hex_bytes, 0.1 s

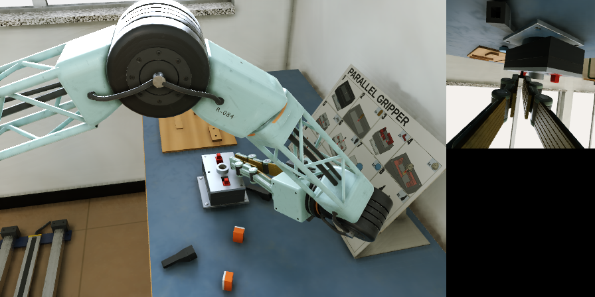R 48 610 748, -64 25 73, -75 -1 -66, 8. Camera 710, 1 60 80, 100 -1 0

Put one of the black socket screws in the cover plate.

814804801800800800F9D
